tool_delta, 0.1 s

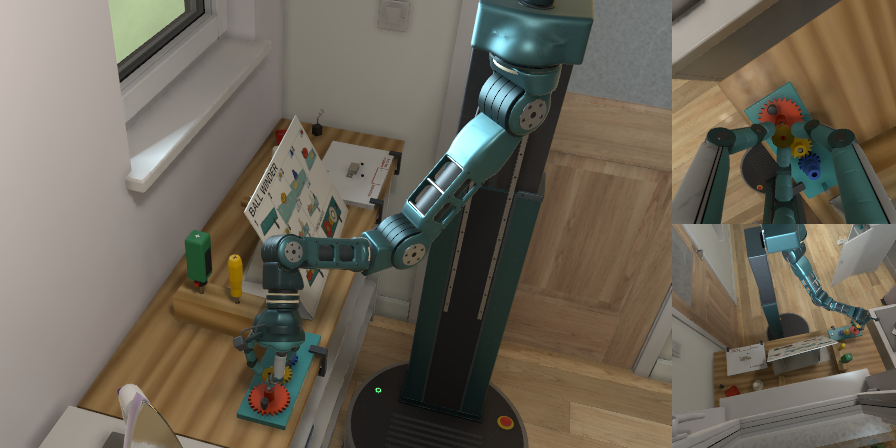R -66 1030 891, -15 99 -6, -24 3 97, 23, tips 0 -21 152, 16 9 152, -18 10 152. Base. Camera 1927, 4 60 80, 100 -6 0

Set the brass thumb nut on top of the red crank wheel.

R499501505501501500485t500508496i493494496m509490494 B500500500
